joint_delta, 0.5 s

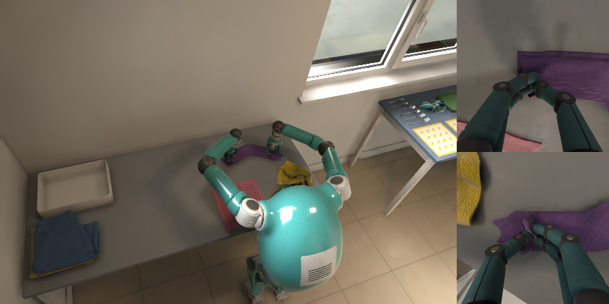R joints 90 47 -53 83 75 -99 -5, 575 -154 33, 0 -1 -100, 56 83 -1, 0, tips 0 -8 146, 12 7 146, -12 6 147. L joints 106 47 -78 79 -95 83 -15, 604 122 37, 10 5 -99, 33 -94 -1, 0, tips 0 2 145, 12 2 146, -12 -6 147. Torso joints 403. Base. Camera -547 643 1567, 60 -26 -76, -33 -94 7

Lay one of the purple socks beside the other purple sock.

R493495496498493508501500t500530480i500478488m500474485 L493497498497496493499500t500487493i500509496m500512495 B500500500
